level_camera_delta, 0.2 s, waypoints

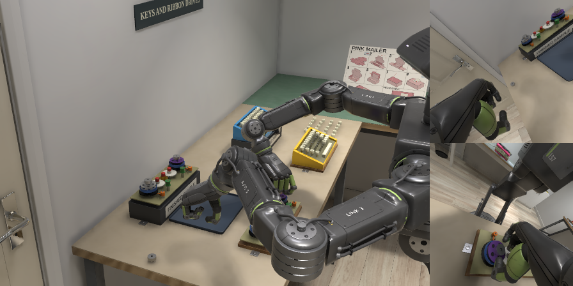R 209 797 1370, 0 100 -1, 73 -1 -69, 21, tips 16 21 106, 17 72 108, 7 43 74, -10 40 66, -22 39 60. L -33 686 1032, 0 100 0, 92 0 -39, 11, tips 17 -28 106, 18 -66 108, 6 -43 74, -10 -40 66, -21 -39 59. Base. Camera 1687, 0 41 91, 100 0 0

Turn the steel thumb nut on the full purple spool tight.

R502502500500394500499t501499501i500501500m500500499r500500500l500500500 L500501499500500500501t500501500i500500500m500500500r500500500l501500500 B500500500
